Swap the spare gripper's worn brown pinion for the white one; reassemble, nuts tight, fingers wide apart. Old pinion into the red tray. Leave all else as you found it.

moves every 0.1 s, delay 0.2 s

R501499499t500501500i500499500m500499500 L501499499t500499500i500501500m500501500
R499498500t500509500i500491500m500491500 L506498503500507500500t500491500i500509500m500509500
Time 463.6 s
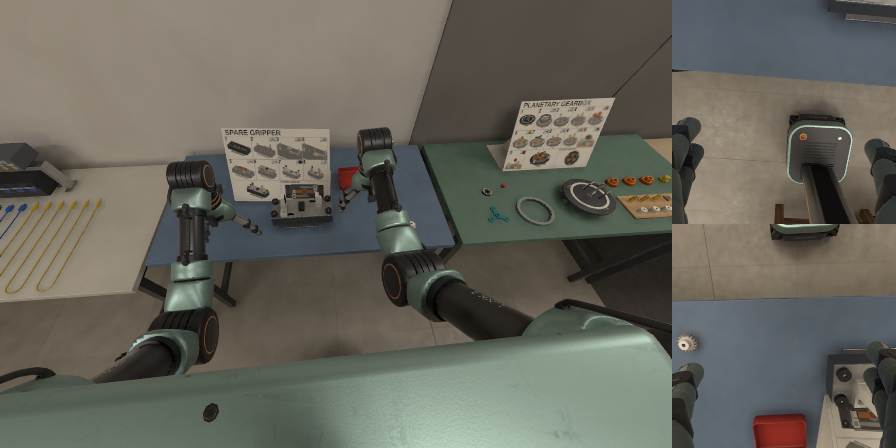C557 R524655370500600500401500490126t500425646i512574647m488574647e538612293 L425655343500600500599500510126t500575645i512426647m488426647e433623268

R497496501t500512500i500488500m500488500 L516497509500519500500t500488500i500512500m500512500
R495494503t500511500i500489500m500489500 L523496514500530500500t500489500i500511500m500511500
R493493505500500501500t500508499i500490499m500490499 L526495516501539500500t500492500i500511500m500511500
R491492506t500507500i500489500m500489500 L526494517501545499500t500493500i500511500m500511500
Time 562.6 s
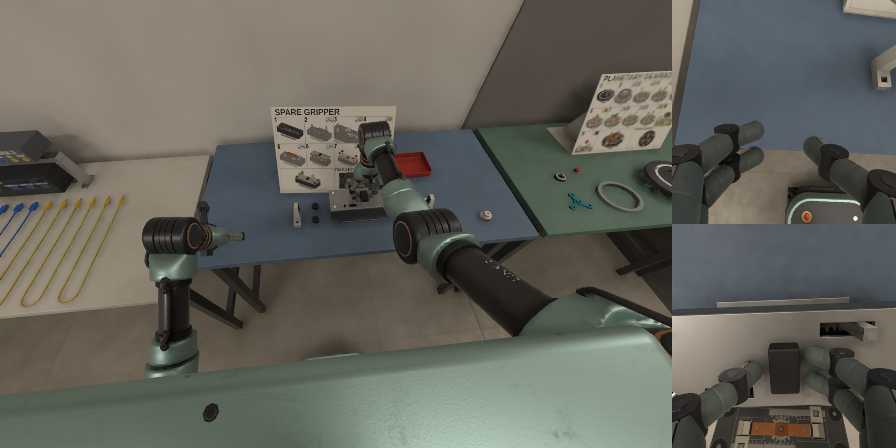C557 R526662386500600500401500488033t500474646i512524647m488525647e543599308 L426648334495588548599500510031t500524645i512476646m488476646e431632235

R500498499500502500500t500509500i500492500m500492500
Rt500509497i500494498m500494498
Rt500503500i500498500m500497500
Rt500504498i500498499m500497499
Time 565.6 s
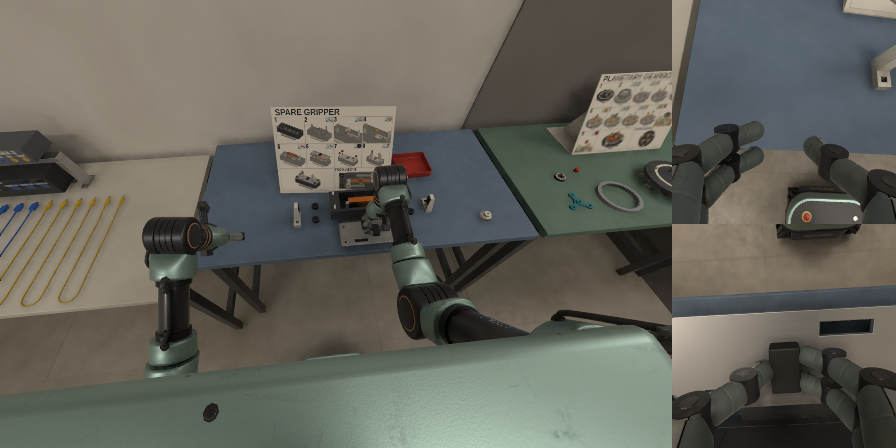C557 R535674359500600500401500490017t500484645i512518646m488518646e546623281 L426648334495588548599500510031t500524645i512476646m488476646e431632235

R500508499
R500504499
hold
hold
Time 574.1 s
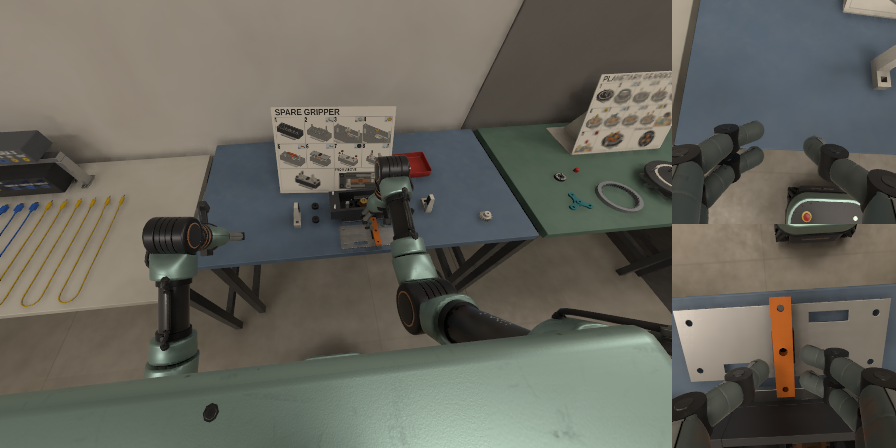C557 R534665360499600499401499490024t500479645i512521647m488520646e546622283 L426648335495588548599500510031t500524645i512476646m488476646e431632235

R488491540
R487496542
R488502537501499500500
R491506529
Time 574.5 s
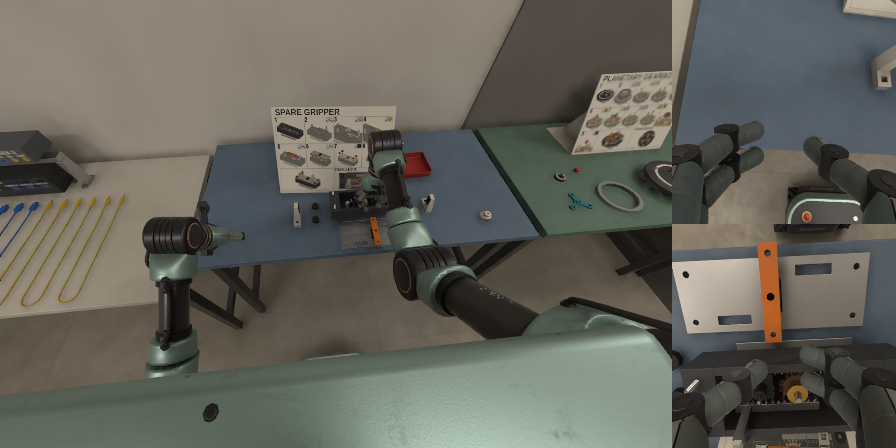C557 R530659375500600499401499489026t500478645i512521647m488521646e544612295 L426648334495588548599500510031t500524645i512476646m488476646e431632235

R495513517
R498518505502500500500
R500518500
R500515499
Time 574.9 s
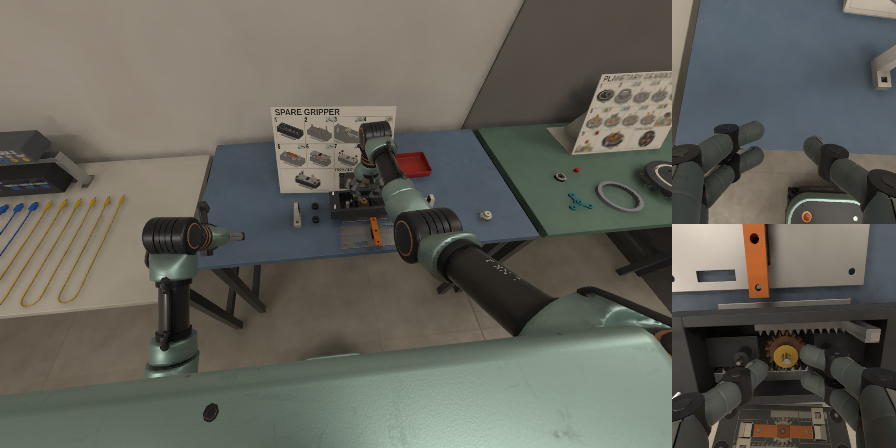C557 R526663386500600499401500488026t500478645i512521647m488521646e543598308 L426648334495588548599500510031t500524645i512476646m488476646e432632235

R501508499
hold
hold
hold
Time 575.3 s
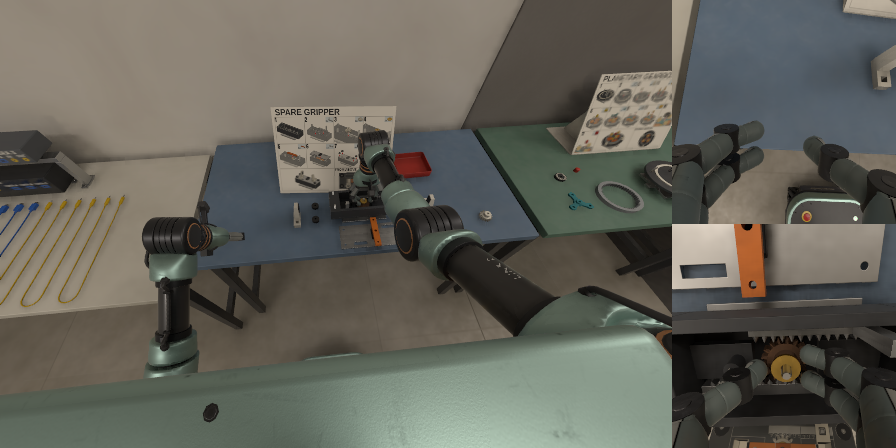C557 R526669386500600500401500488026t500478645i512521647m488521646e543597309 L426648334495588548599500510031t500524645i512476646m488476646e431632235

Rt500502500i500497500m500498500
Rt500505500i500495500m500495500
R501499499500501500500i500495500
Rt500505500i500495500m500495500
R501498499500500500500t500502500i500498500m500499500
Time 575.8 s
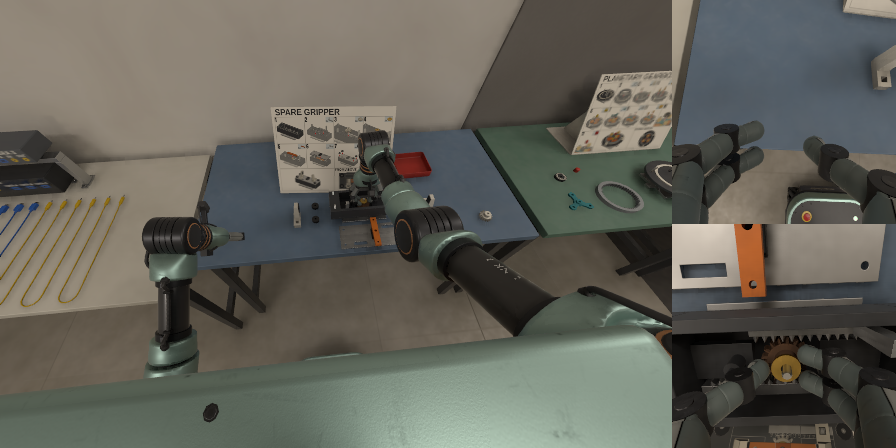C557 R526669386500600500401500488020t500481645i512518647m488519646e543598309 L426648334495588548599500510031t500524645i512476646m488476646e431632235

Rt500504499i500496499m500497499
R501496498t500504498i500496498
R501494498t500505498i500495498m500496499
hold
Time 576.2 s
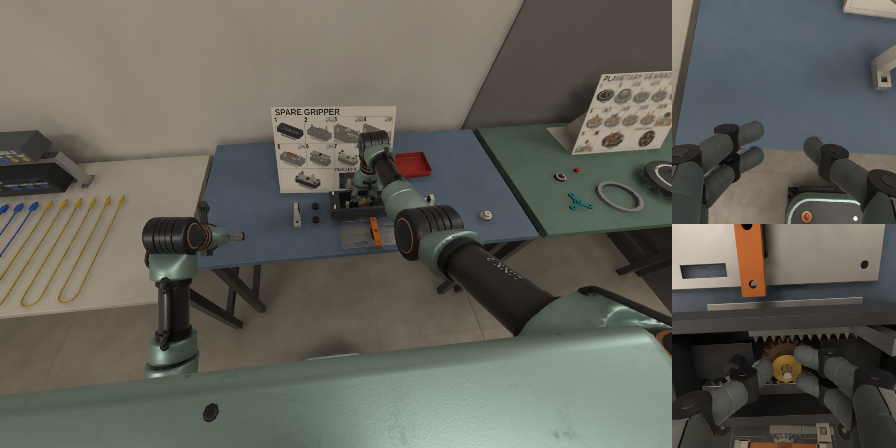C557 R526669386500600500401500489016t500483645i512516647m488516646e543597309 L426648334495588548599500510031t500524645i512476646m488476646e432632235

Rm500496499
hold
hold
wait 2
R501498498
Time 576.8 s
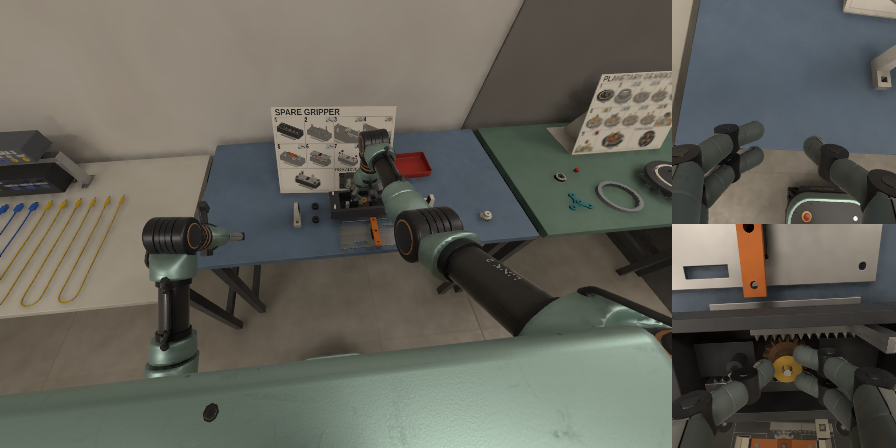C557 R526668386500600500401500489015t500484645i512516647m488516646e543598308 L426648334495588548599500510031t500524645i512476646m488476646e432632235

hold
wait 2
R501494498
R501490498
R501489498t500503499
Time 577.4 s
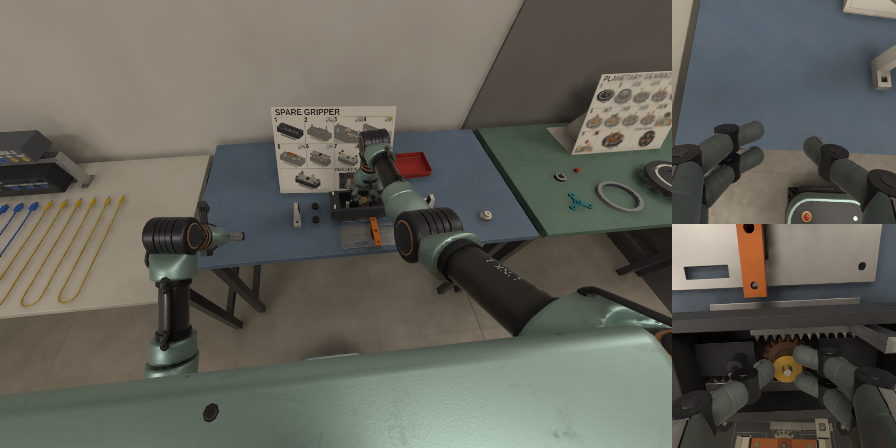C557 R526667386500600500401500489015t500484645i512516647m488516646e543598308 L426648334495588548599500510031t500524645i512476646m488476646e432632235

R501491498i500497499m500497499
R505492500
R511493500
R519495501i500496499
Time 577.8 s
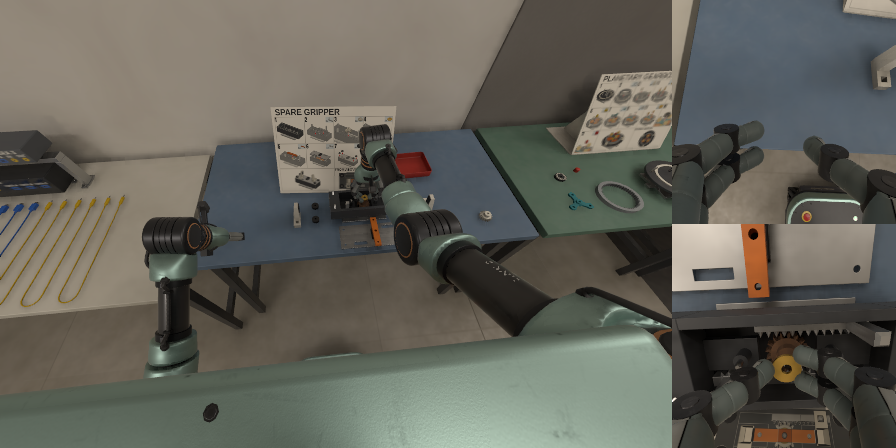C557 R526664386500600500401500489015t500484645i512515646m488516646e543599308 L426648334495588548599500510031t500524645i512476646m488476646e431632235

R524499501
R521502501
R513504500
R506503499
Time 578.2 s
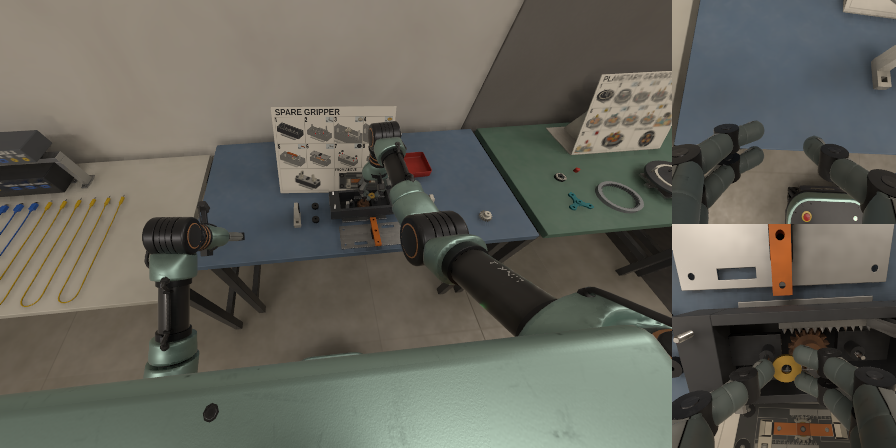C557 R534662387500600500401500489015t500484645i512515647m488516646e547600308 L426648334495588548599500510031t500524645i512476646m488476646e432632235

R502500499
R500499499
hold
Rt500504499
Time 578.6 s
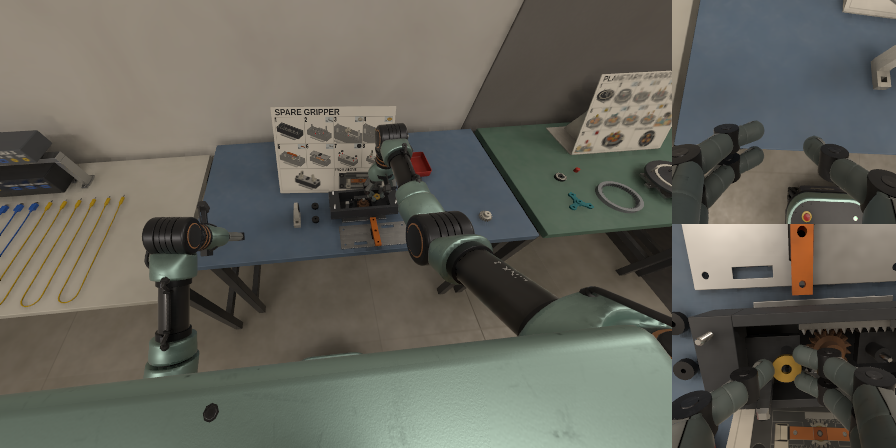C557 R537664387500600500401500489015t500484645i512515647m488516646e549601308 L426648334495588548599500510031t500524645i512476646m488476646e431632235

R500502499
R500504499
R500505499
R500505499m500496499
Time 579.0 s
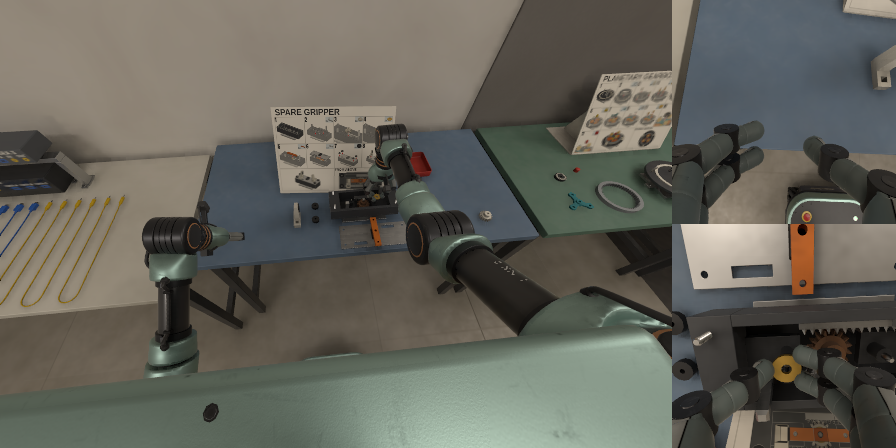C557 R537665387500600500401500489015t500484645i512515647m488516646e549600308 L426648334495588548599500510031t500524645i512476646m488476646e431632235

R500506498
R500505498
hold
R500500499
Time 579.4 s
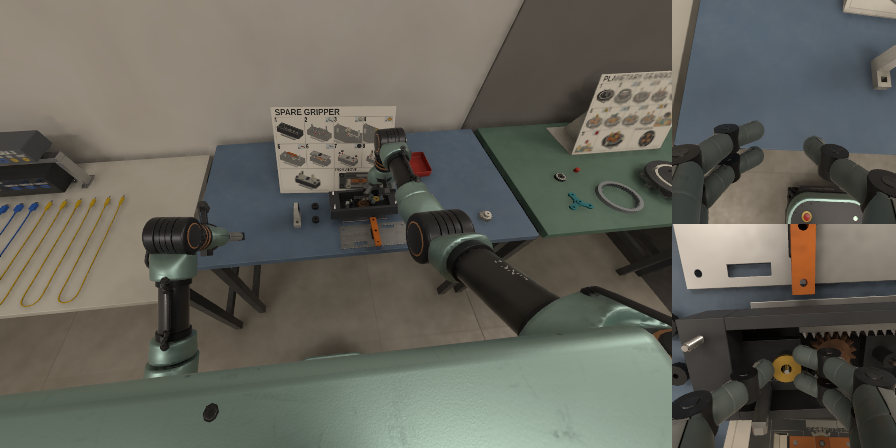C557 R537668387500600500401500489015t500484645i512515647m488515646e549600308 L426648334495588548599500510031t500524645i512476646m488476646e431632235

hold
R501499499
Rt500503499i500497499m500498499
Rt500501500i500499500m500499500
R500498499t500499500i500501500m500501500
Rt500498500i500502500m500502500
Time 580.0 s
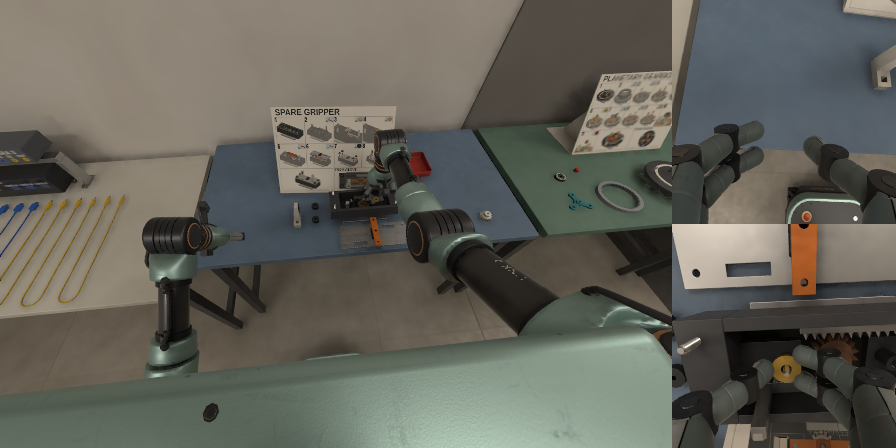C557 R537668387500600500401500489015t500483645i512515647m488515646e549600309 L426648334495588548599500510031t500524645i512476646m488476646e431632235

Rt500497500i500504500m500504500
Rt500497500
R501497498i500503500
R501488498m500502500
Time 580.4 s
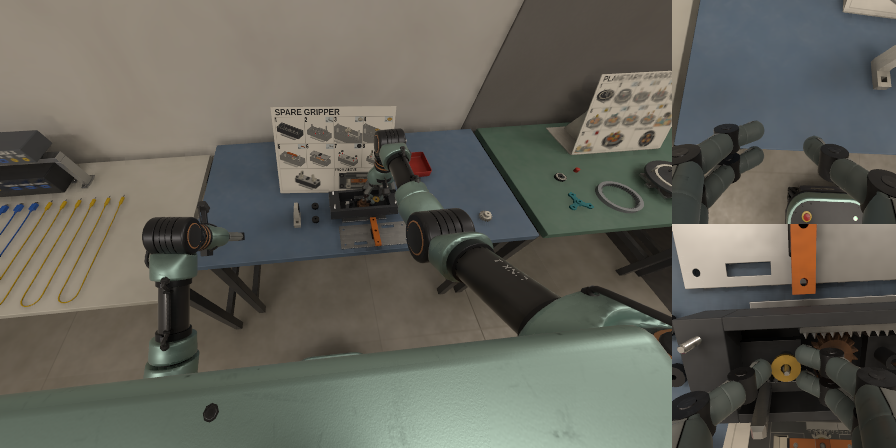C557 R537668387500600500401500489020t500481646i512518647m488518646e549599309 L426648334495588548599500510031t500524645i512476646m488476646e431632235

R499481498t500499500
R491482498
R482490496
R476496496
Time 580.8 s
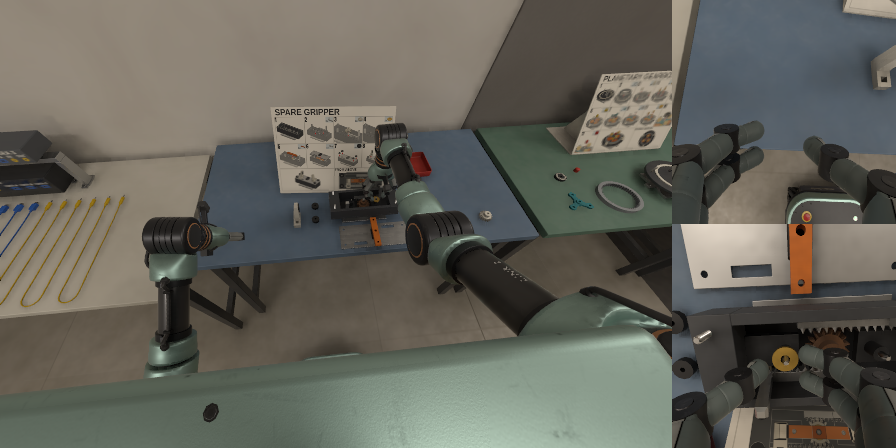C557 R536663387500600500401500489024t500479646i512520647m488520647e549600308 L426648334495588548599500510031t500524645i512476646m488476646e431632235

R475502496
R484510497
R494516498
R500517498
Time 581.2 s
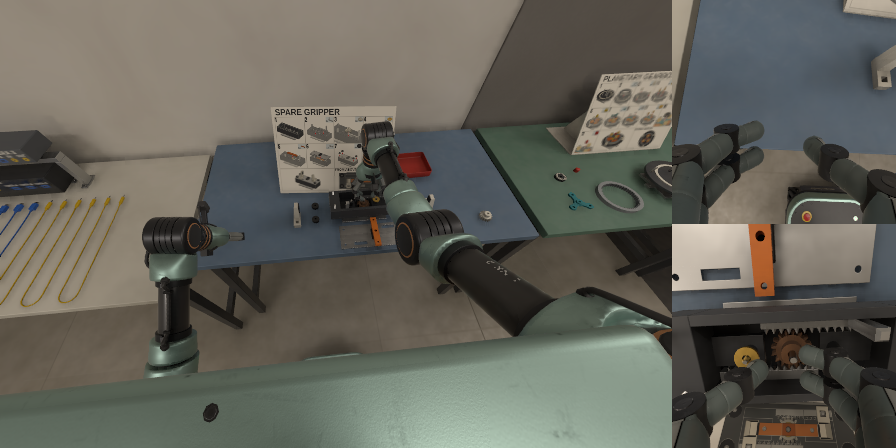C557 R527663386500600500401500489025t500479646i512520647m488520647e544599308 L426648334495588548599500510031t500524645i512476646m488476646e432632235

R501513499
R501507499500499500500
hold
hold
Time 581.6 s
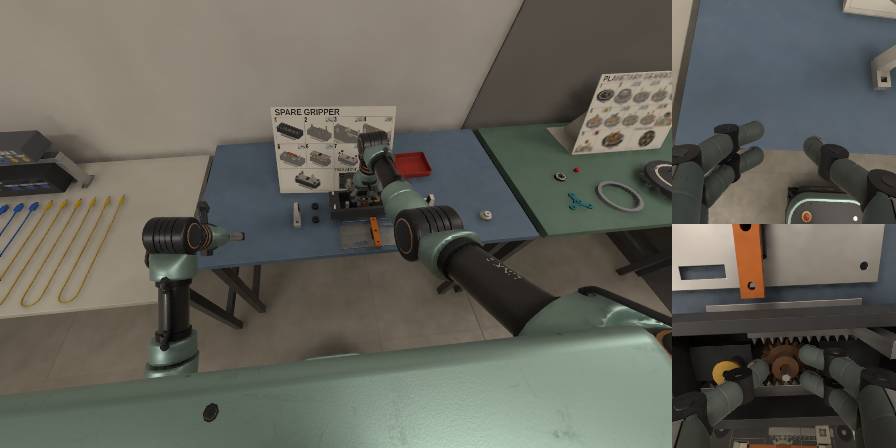C557 R526669386500600500401500489024t500479645i512520647m488520647e543597309 L426648334495588548599500510031t500524645i512476646m488476646e431632235

hold
Rt500498500
Rt500503500i500495500m500496500
R502499498500501501500t500504500m500495500
R502499499500502501500i500495500m500495500
Rt500505500i500494500m500495500
